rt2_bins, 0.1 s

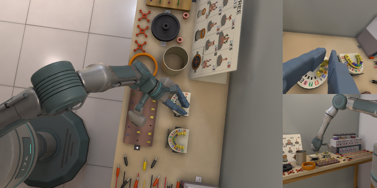R 721 251 98, 77 -36 -52, -38 -92 7, 12. Base. Camera 559 135 1301, 0 13 -99, 99 13 1

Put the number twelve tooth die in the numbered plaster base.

0 128 128 127 128 129 130 229 128 128 128
